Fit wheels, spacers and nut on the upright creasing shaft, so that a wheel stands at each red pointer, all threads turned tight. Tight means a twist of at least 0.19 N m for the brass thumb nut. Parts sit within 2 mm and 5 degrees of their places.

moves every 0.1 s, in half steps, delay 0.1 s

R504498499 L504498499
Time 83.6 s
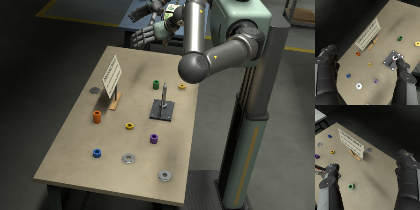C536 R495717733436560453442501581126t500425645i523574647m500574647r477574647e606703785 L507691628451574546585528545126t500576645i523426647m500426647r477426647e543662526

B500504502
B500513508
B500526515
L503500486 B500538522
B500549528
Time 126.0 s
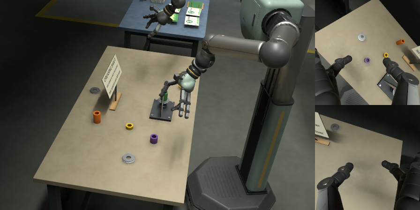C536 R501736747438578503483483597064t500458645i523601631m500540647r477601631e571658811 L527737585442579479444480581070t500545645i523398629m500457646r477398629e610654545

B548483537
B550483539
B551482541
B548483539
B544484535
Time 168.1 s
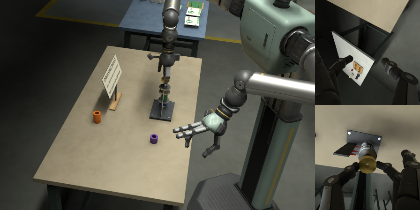C536 R530757662500600500490500599033t500474644i523580645m500525646r477587641e537659730 L554738516448579467584555500064t500541644i523398629m500459647r477398629e648662496

R503516503
R503516501
R501516502501504502500
R501510502501530502500
R501502502500558500500e499500496
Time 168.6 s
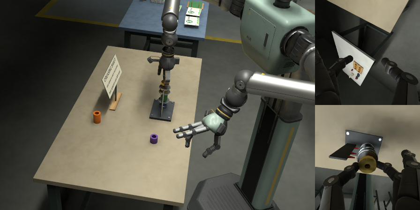C536 R530761662500600500493500600033t500474644i523580645m500524646r477587641e536661729 L554738516448579467584555500064t500541644i523398629m500459647r477398629e648662496

R501500504498584501500
R501500504498604501500
R501502502500606500500
R501500502500594500500
R503500501500558500500
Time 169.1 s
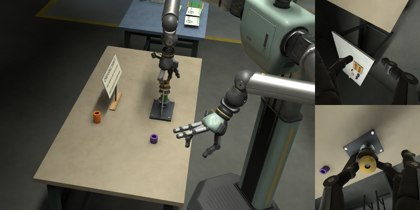C536 R530761662500600500570500572033t500474644i523580645m500525646r477587641e536663730 L554738516448579467584555500064t500541644i523398629m500459647r477398629e648662496

hold
hold
hold
R504502505t500516495m500474490r500501499
R507502506t500501500m500499500r500501500
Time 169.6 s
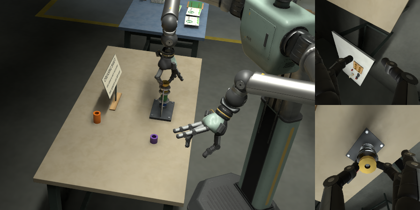C536 R530761662500600500581500559033t500473644i523580645m500525646r477587642e536664730 L554738516448579467584555500064t500541644i523398629m500459647r477398629e648662496

R507502508500500500500t500499500m500501500
R507502512r500501499
R505504519t500501499m500501500e505496507
R505504526
R509502535t500499499i500501499m500505500r500502499
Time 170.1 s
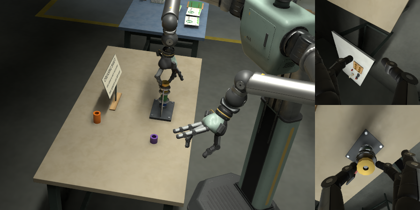C536 R531762664500600500581501558041t500467645i523580645m500526646r477587641e537663733 L554738516448579467584555500064t500541644i523398629m500459647r477398629e649662496

R516502543t500497500i500512493m500508500r500508495
R532502546t500498500i500514492r500511492
R546502538i500513491r500511492
R558500513i500510493
R562500484t500505500i500505496r500505495
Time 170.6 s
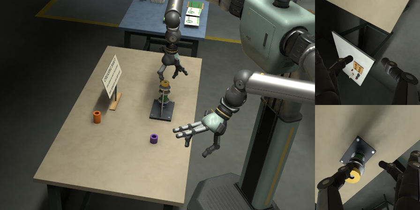C536 R537762675499600500582501557056t500459645i523594637m500533646r477599633e543664741 L553738517448579467584555500064t500541644i523398629m500459647r477398629e648662496

R550498450t500506500i500506495
R520498433r500504496
R486500439i500504497r500502498
R459500458t500494501e479490454
R443500489t500490502i500504496
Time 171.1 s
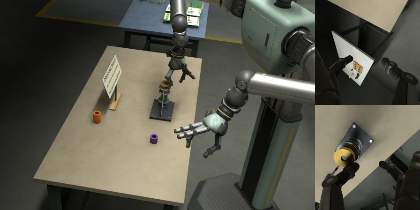C536 R541762661500600500581500559044t500472644i523599632m500534646r477597634e536664729 L554738515448579467584555500064t500541644i523398629m500459647r477398629e648662496

R442500521t500488502i500503497r500505495
R460502553t500491501
R489500562t500496500
R518498555
R542498540t500503499
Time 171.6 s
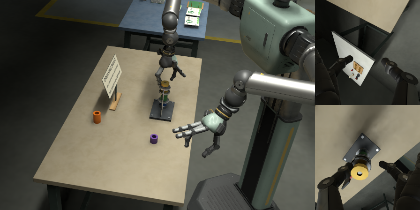C536 R533762671500600500581500558059t500457645i523602629m500534646r477598634e541664739 L553738517448579467584555500064t500541644i523398629m500459647r477398629e648661496

R555498510t500505499
R557498481t500508499
R548498450t500509500
R525498429
R488498434e466492438
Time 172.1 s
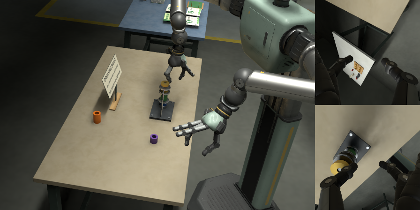C536 R544762668500600500582500557045t500471644i523602629m500534646r477598633e538665735 L554738517448579466584555500064t500541644i523398629m500459647r477398629e648662496

R460500455t500493501
R442500487t500491501
R442502521t500489501
R460502553t500491501
R487500562
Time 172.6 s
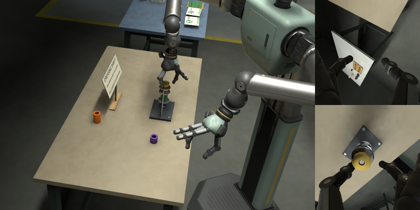C536 R532763665500600500581500559056t500460645i523602629m500534646r477598633e538664733 L553738515448579467584555500064t500541644i523398629m500459647r477398629e648661496

R518498555
R542498540t500503500
R555498510t500504500
R557498481t500507500
R548498450t500508500e472496453
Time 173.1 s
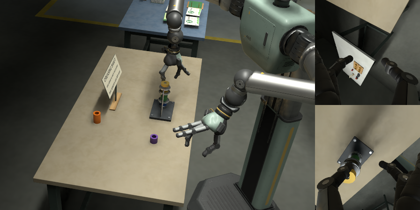C536 R540763675499600501583500556054t500462645i523602629m500534646r477598633e542665741 L553738517448579466584555500064t500541644i523398629m500459647r477398629e648661496

R527498428t500503500e461492433
R488498434
R461500452t500493501
R449502483t500490501
R451502507t500489501
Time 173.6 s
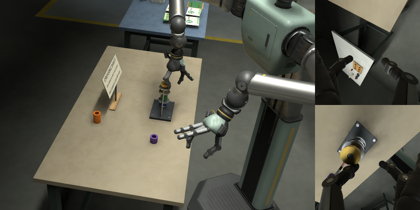C536 R537763660500600500581500559049t500466645i523602629m500534646r477598633e536664729 L554739515448579467584555500064t500541644i523398629m500459647r477398629e649662496

R465500521t500491501
R482500521t500495500
R494498513t500498500
hold
Rt500501500
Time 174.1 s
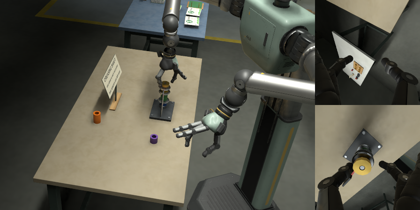C536 R533763664500600500581500559056t500459645i523602629m500534646r477598633e537664731 L554738516448579467584555500064t500541644i523398629m500459647r477398629e648662496

Rt500502500
Rt500503500
Rt500504500
R502500506
R498500511
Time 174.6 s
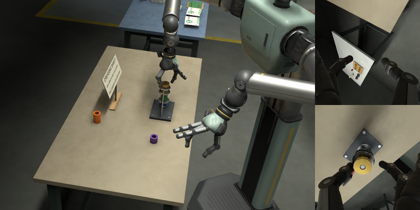C536 R532763664500600500581500559054t500461645i523602629m500534646r477598633e537664731 L554738516448579467584555500064t500541644i523398629m500459647r477398629e648662496

R498500522t500503499
R500498536t500504499
R513500542
R532500541t500506499
R550500526
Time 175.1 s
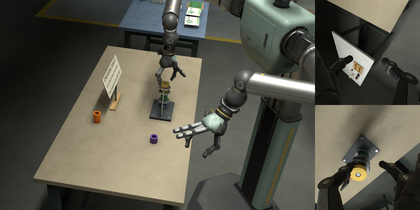C536 R533763672500600500581500558057t500459645i523602629m500534646r477598633e541664739 L553738516448579467584555500064t500541644i523398629m500459647r477398629e649662496

R563498503t500509499
R557498470e481494473
R536498442t500506500
R504498437t500501501
R476500447t500497501
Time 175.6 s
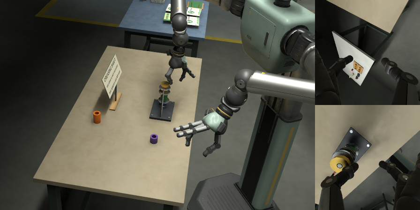C536 R544763666500600500581500558043t500472643i523602629m500534646r477598633e538664733 L554738516448579467584555500064t500541644i523398629m500459647r477398629e648661496

R455500470t500494501
R442500500t500490502
R445500531t500488502
R459502562t500490501
R489502564
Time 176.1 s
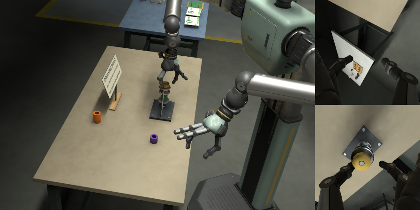C536 R532763665500600500580500559057t500459645i523602629m500534646r477598633e538664734 L554739515448579467584555500064t500541644i523398629m500459647r477398629e648661496

R515500552t500502500
R524496530t500503500
R524496513t500505500
R508496505t500505500
R489496506t500506499
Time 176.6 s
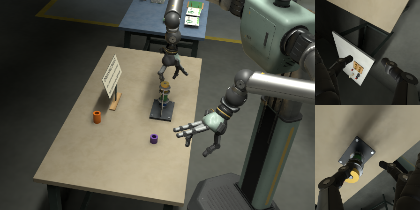C536 R535763674500600500581500558057t500459646i523602629m500534646r477598633e543665741 L554738516448579467584555500064t500541644i523398629m500459647r477398629e648661496

R475496494
R468496471
R478498451e467492446
R498498441e466488438
R509496454e476492453
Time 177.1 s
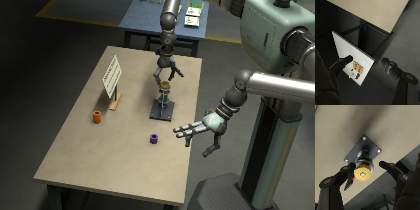C536 R530763665501600500581499559051t500464645i523602629m500534646r477598633e537663732 L554738516448579467584555500064t500541644i523398629m500459647r477398629e648662496

R508496476e488502474
Re497506491
hold
hold
hold
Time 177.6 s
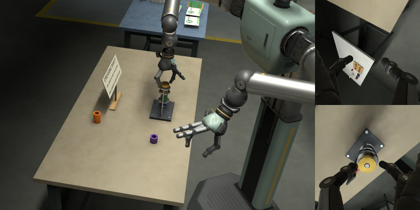C536 R531763662500600500581500559051t500465645i523602629m500534646r477598633e536663729 L554738516448579467584555500064t500541644i523398629m500459647r477398629e648662496

R501500502500502500500t500501500m500499500
R501500502500504500500t500505500m500495500
Rt500508500m500492500
R503500501501508502500t500511500m500489500
R503500501501532502500t500512500m500488500
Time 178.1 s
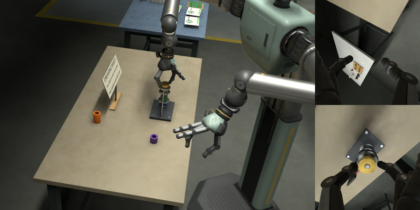C536 R530763662500600500583500555038t500471645i523602629m500527646r477598633e536663729 L554738516448579467584555500064t500541644i523398629m500459647r477398629e648662496

R503498501500558500500t500503499m500496499
R503498501500570500500t500513496i500496503m500478492r500503498
R503500501500566500500t500525490i500494505m500462481r500499500e499502496
R502498499498552501500t500532485i500494505m500455474r500496503
R500496496498538501500t500530486i500494505m500457475r500494505
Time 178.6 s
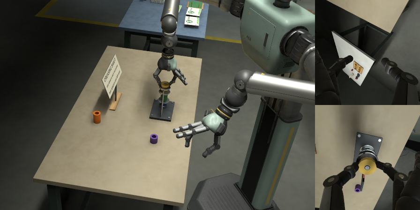C536 R531763663500600500600500505033t500474644i523597633m500524646r477596634e536665730 L554738516448579467584555500064t500541644i523398629m500459647r477398629e648662496

R500496496500520500500t500532486i500494505m500455475r500493505
Rt500531487i500493505r500493505
Ri500493504r500494504
Ri500493504r500494503
R502496493499508503500i500493504r500496502
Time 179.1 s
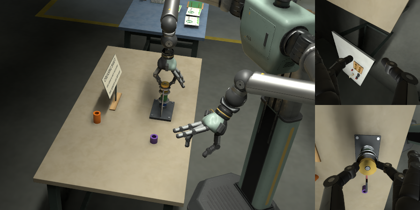C536 R530763663501600501600499496032t500475644i523587640m500524646r477587641e536665730 L554738516448579467584555500064t500541644i523398629m500459647r477398629e648662496

R502496493499536503500i500493504r500496502e497494492
R500496494498562501500i500494503r500495502e498484488
R500496494498548501500
Ri500497501r500496502
Rt500530487i500497501r500497502
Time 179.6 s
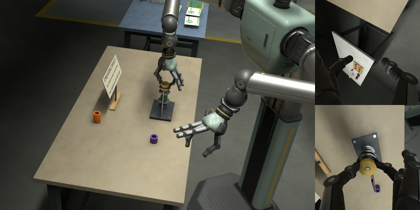C536 R531763663501600501594500466032t500475644i523580644m500524646r477580644e536663729 L554738516448579467584555500064t500541644i523398629m500459647r477398629e648662496

hold
Rt500523491m500464483r500499500
Rt500508498i500501500m500486497r500501499
R497494492t500499500m500500501
R497494492m500501500
R498492494
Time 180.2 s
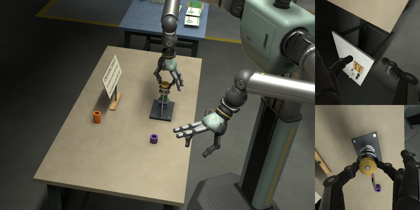C536 R530763662500600500594500465036t500473644i523579645m500527647r477579644e536663729 L554738516448579467584555500064t500541644i523398629m500459647r477398629e648662496

R501478497t500499500
R502462499t500497500m500501499
R499440503498500507500t500493500i500508496m500506500r500508496e508450504
R492424503499500513500t500490500i500514492m500510500r500515491e511438507
R473422508497500520500t500488500i500514492m500511500r500516490e516462522
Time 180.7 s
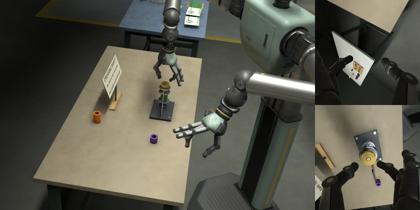C536 R529751662495600499593504465046t500468644i523586642m500532646r477587641e538654731 L554738516448579467584555500064t500541644i523398629m500459647r477398629e648662496

R452434513496500529500i500513491m500508500r500514490
R432452519494500536500i500511492
R418464521494500541500i500508493r500506495
R413478524492500543500
R412486522492500543500
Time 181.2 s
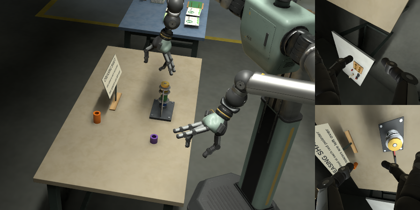C536 R509738666462592493587533464062t500459644i523601630m500539646r477601630e544653741 L554738516448579467584555500064t500541644i523398629m500459647r477398629e648662496

R417494522495500538500
R420496521495500534500i500501499r500501499
R438498516496500525500
R459500511497500514500
R481500505498500507500
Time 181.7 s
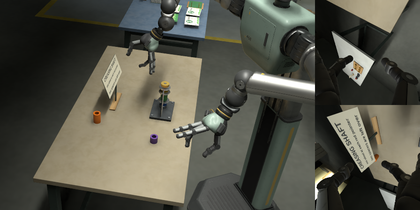C536 R490737670440580490576552462063t500459644i523602629m500539646r477602629e548659748 L554738516448579467584555500064t500541644i523398629m500459647r477398629e648662496

hold
R503498501
hold
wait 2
R502500499
R504500499
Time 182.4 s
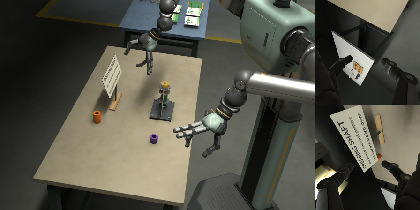C536 R489737671439579490575553461063t500459644i523602629m500539646r477602629e548659748 L554738516448579467584555500064t500541644i523398629m500459647r477398629e648661496

hold
hold
hold
hold
hold
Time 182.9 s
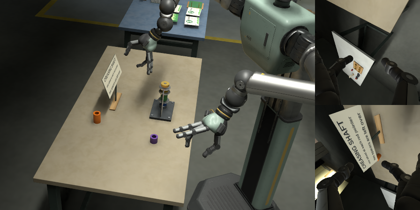C536 R489737670439579490575553461063t500459644i523602629m500539646r477602629e548659748 L554738516448579467584555500064t500541644i523398629m500459647r477398629e648661496

hold
hold
hold
hold
hold
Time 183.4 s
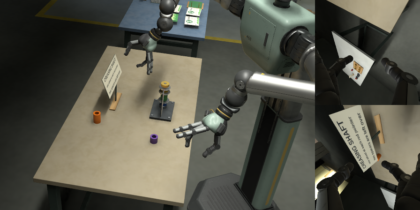C536 R489737670439579490576553461063t500459644i523602629m500539646r477602629e548659748 L554738516448579467584555500064t500541644i523398629m500459647r477398629e648661496

done
